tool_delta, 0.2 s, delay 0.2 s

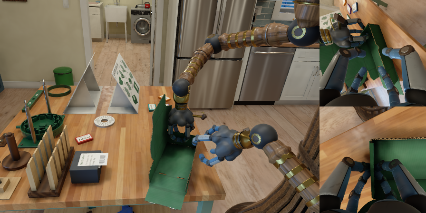R 144 707 971, 8 100 -2, -88 6 -48, 11, tips 0 -17 170, 14 2 170, 3 13 169, -14 -3 169. L 217 600 777, -47 64 61, 86 50 13, 75, tips 0 51 179, 41 0 179, 0 -43 180, -39 0 179. Base. Camera 748, 2 48 88, 100 -5 0

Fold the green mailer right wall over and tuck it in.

R500500506500500500489t500507496i485498490m497488492r514503491 L532528531514487479460t500479500i479500500m500522500r520500500 B500500500
